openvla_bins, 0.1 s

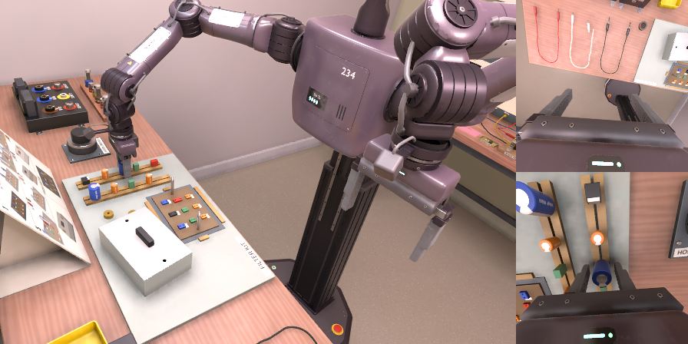R -415 -10 1188, -14 80 59, -56 -55 62, 46. L 179 76 552, -14 79 59, -65 -52 55, 110. Base. Camera 789, 14 -80 -59

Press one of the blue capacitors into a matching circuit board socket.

128 128 128 128 128 128 13 128 128 128 128 128 128 255 128 128 128
